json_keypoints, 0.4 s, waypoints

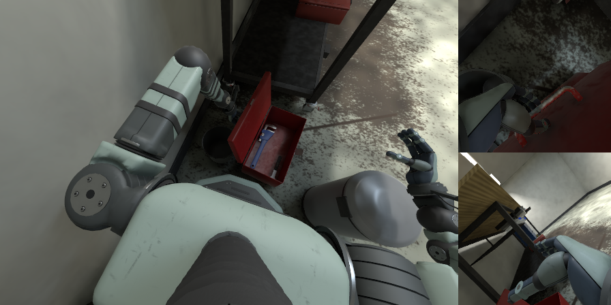R 422 -372 530, 50 87 6, 87 -50 3, 81, tips 13 -10 103, 18 89 104, 3 90 105, -11 90 102. L 553 80 238, 15 -87 -48, -7 -49 87, 29, tips 13 -18 104, 18 -59 105, 4 -60 105, -10 -60 102. Camera 106 17 914, 34 12 -93, 32 -95 0
{"right": {"points": [362.5, -475.8, 523.0, 378.7, -346.8, 528.5, 465.8, -397.1, 531.7], "thumb": [12.5, -10.3, 103.3], "index": [17.8, 89.0, 104.3], "middle": [3.3, 89.6, 105.3], "ring": [-10.6, 89.9, 102.2]}, "left": {"points": [535.1, 183.9, 294.6, 551.0, 67.9, 258.8, 554.3, 91.8, 216.3], "thumb": [12.9, -18.1, 104.4], "index": [17.6, -58.9, 105.3], "middle": [3.5, -60.2, 104.9], "ring": [-10.4, -60.0, 102.2]}}

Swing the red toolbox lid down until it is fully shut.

{"right": {"points": [362.5, -475.9, 523.1, 378.7, -346.9, 528.6, 465.7, -397.2, 531.8]}, "left": {"points": [535.8, 180.5, 293.3, 551.1, 67.4, 252.1, 553.7, 85.4, 220.1], "thumb": [12.9, -24.1, 104.3], "index": [17.6, -50.9, 105.4], "middle": [3.5, -53.8, 104.9], "ring": [-10.4, -52.0, 102.2]}}
